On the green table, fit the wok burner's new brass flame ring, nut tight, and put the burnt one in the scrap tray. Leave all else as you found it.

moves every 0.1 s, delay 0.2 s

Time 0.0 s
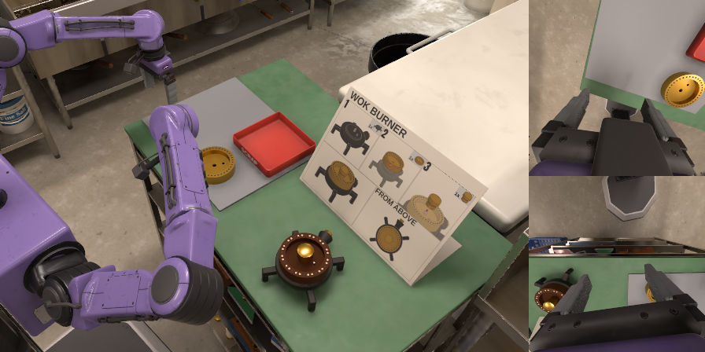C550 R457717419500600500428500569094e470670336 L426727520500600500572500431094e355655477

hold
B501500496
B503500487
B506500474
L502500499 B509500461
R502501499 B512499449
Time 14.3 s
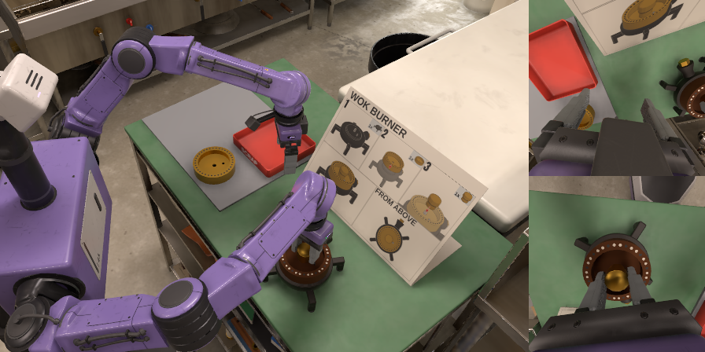C550 R523742397500600500423500563039e469684333 L513727458500600500514500401094e431656468

R500499499500426500500
R500499499500426500500e505519498
R500499499500426500500
R500499499500427500500e504521499
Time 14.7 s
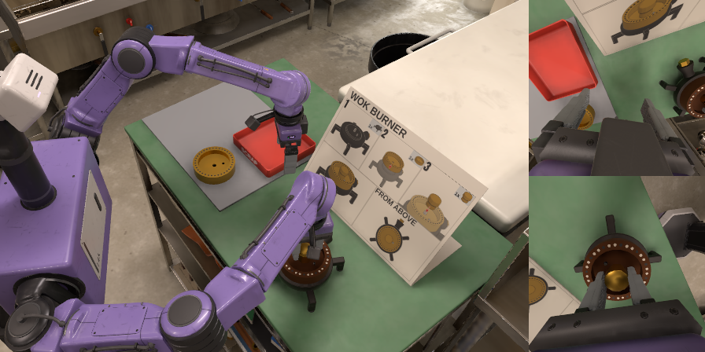C550 R523742397500600500405500468039e472691331 L513727459500600500514500401094e431655468

R500499499500427500500
R500499499500427500500e504521502
R501499499500426500500
R501499499500426499500e503521503
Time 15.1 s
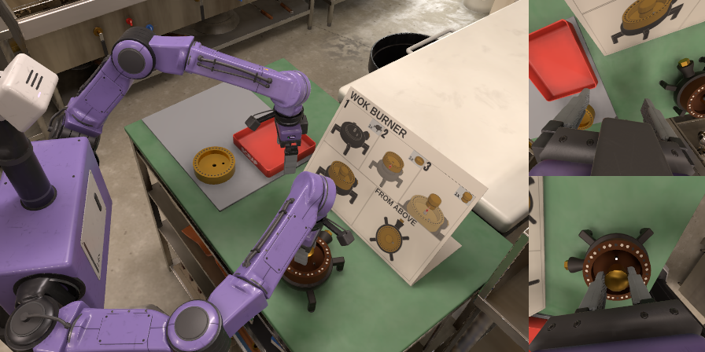C550 R523742397500600500466500406039e473698330 L513727459500600500514500401094e431656468

R501499499500426499500
R501499499500426499500e502520504
R501499499500426499500
R501499500500427499500e501521508
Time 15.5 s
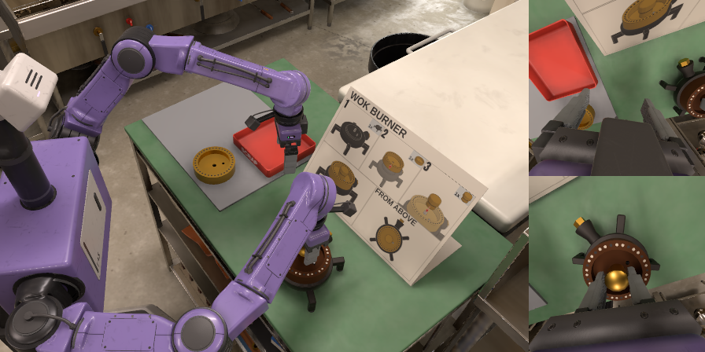C550 R523742397500600500552500415039e474705331 L513727459500600500514500401094e431655468

R501499500500431499500
R500499500500451499500
hold
hold
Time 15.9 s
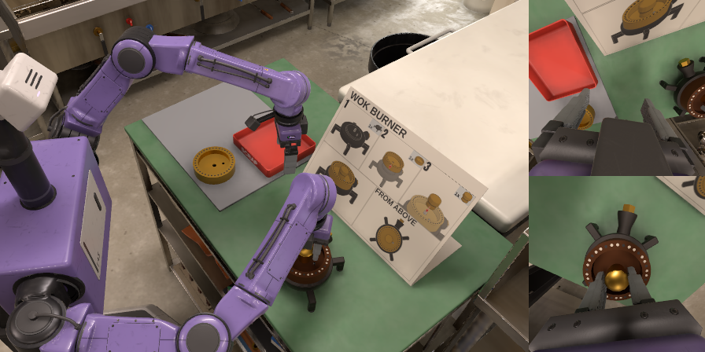C550 R523742397500600500599500486039e474712333 L513727459500600500514500401094e431655468

hold
hold
R500499499500505500511
R500499499500514500500
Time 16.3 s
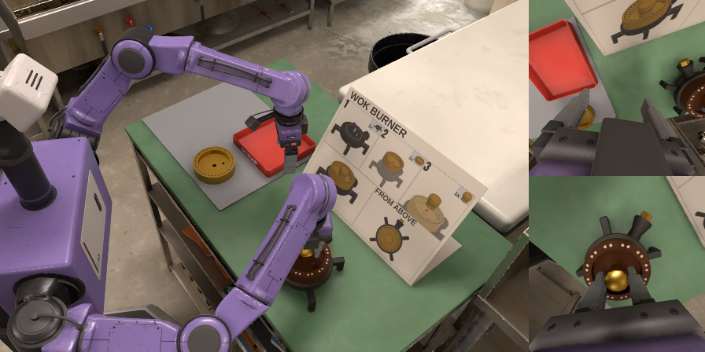C550 R523742397500600500600500508039e474713334 L513727459500600500514500401094e431656468

R500500500500535500500e500494498
R499500501500555499500
R499500501500568500500
R499500501500572500500e499481494
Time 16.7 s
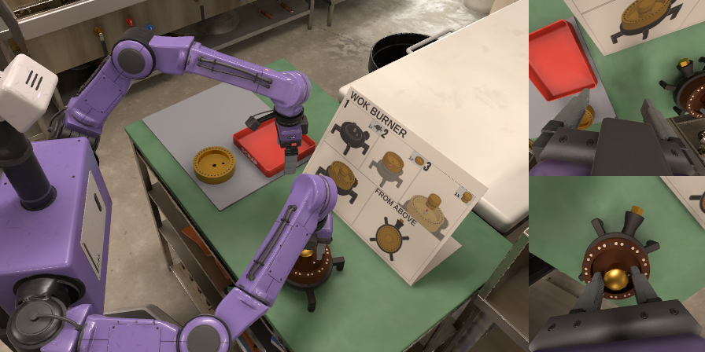C550 R524741396500600500599500483050e474712333 L513727458500600500514500401094e431656468

R500500500500573500500
R500500500500573500500
R500499500500574500500e498480497
R500499500500574500500
